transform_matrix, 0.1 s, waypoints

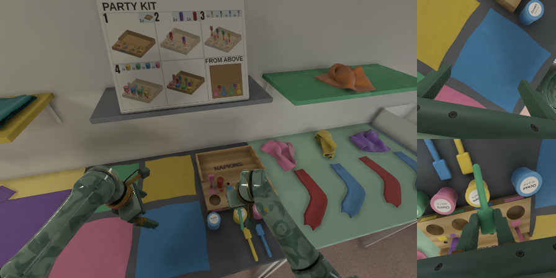R 378 -187 124, 22 0 -98, 1 100 0, 25. L 407 123 171, 11 -32 -94, -94 -34 1, 110. Base. Head -12 42. Camera 116 -17 709, 73 -16 -67, -21 -98 0
right matrix: -0.976 0.005 0.218 0.378 0.006 1.000 0.001 -0.187 -0.218 0.002 -0.976 0.124; gripper: 0.025
left matrix: 0.327 -0.939 0.111 0.407 -0.882 -0.345 -0.320 0.123 0.339 0.006 -0.941 0.171; gripper: 0.110
base: 0.000 0.000 0.000
head: -0.211 0.733

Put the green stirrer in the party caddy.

right matrix: -0.908 0.000 0.419 0.399 -0.001 1.000 -0.002 -0.212 -0.419 -0.002 -0.908 0.142; gripper: 0.014
left matrix: 0.331 -0.937 0.113 0.407 -0.880 -0.350 -0.320 0.123 0.339 0.006 -0.941 0.171
head: -0.211 0.729
